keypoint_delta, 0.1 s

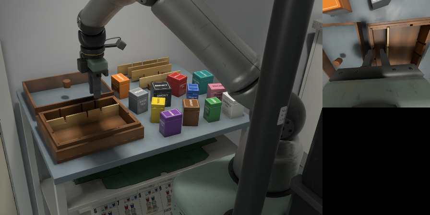R -183 528 993, -1 100 1, 51 1 -86, 23. Base. Camera 620, 2 50 87, 100 -4 0

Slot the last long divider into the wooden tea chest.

R520499549500499503500501503 B500500500
